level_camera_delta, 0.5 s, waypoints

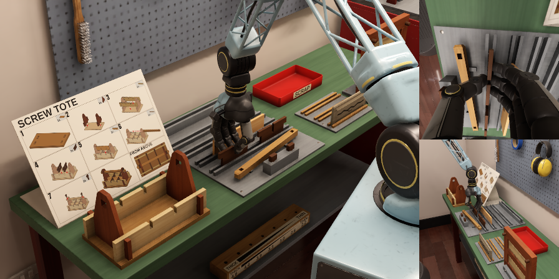R 70 997 1538, 0 100 0, -71 0 70, 2, tips 0 -13 176, 30 12 178, 0 12 177, -30 11 178. Camera 1043, 0 54 84, 100 0 0

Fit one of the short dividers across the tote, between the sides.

R500459499500500500498t500525487i500486494m500488495r500484493
